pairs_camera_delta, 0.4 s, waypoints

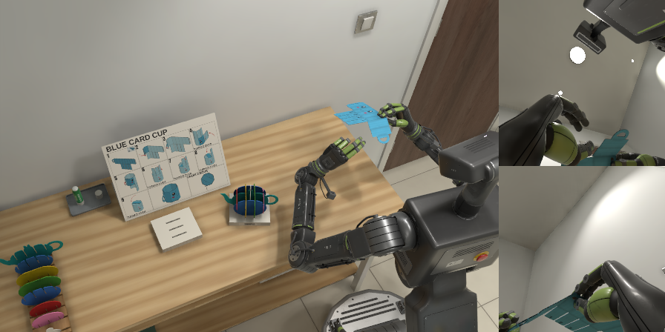R 460 -171 1805, -96 8 -27, 3 -92 -38, 0, tips 15 42 124, 24 52 125, 6 53 124, -10 43 56, -21 42 51. L 368 -78 1751, 77 -62 13, -8 10 99, 22, tips 15 -28 124, 24 -66 125, 6 -65 125, -10 -40 66, -21 -39 60. Base. Camera 1643, 3 -62 -79

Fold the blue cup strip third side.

R: position x=+1 y=+0 z=+0 rotation rx=+0.2 ry=+0.0 rz=+0.0 thumb thumb_x=+8 thumb_y=+35 thumb_z=-20 index index_x=-6 index_y=-18 index_z=-9 middle middle_x=-1 middle_y=-17 middle_z=-10 ring ring_x=+0 ring_y=-1 ring_z=+0 little little_x=+0 little_y=+0 little_z=+0 | L: position x=+24 y=-6 z=+17 rotation rx=+1.2 ry=-0.1 rz=+0.0 grip=+2 thumb thumb_x=+0 thumb_y=+1 thumb_z=+0 index index_x=+0 index_y=-1 index_z=+0 middle middle_x=+0 middle_y=-1 middle_z=+0 ring ring_x=+0 ring_y=+0 ring_z=-1 little little_x=+0 little_y=+0 little_z=+0 | base forward=+0 left=+0 turn_left=+0.0
